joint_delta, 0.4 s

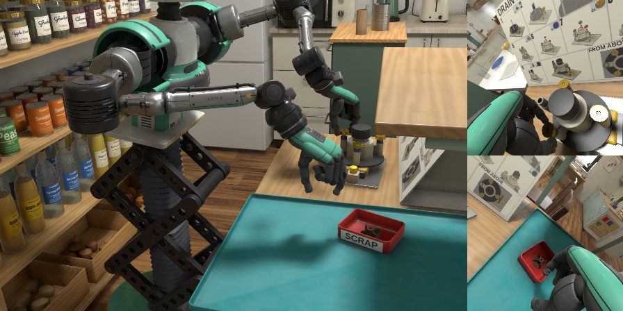R joints 91 78 -86 111 66 -57 37, 533 -328 103, 1 -1 -100, 100 5 1, 24, tips 15 19 125, 15 75 125, 6 43 74, -10 40 66, -21 39 59. L joints 115 14 -113 95 74 -89 124, 524 32 98, 0 -1 -100, -73 -68 0, 14, tips 15 -27 124, 15 -67 125, 7 -45 63, -10 -43 56, -22 -41 51. Torso joints 240. Base. Camera 685 -1207 558, -33 86 -39, 94 34 -5

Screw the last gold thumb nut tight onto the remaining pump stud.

R496500497495501506497500t500500500i500500500m500500500r500500500l500500500 L504500502535521466566501t500501500i500500500m500500502r500501501l500501501 T502 B500500500
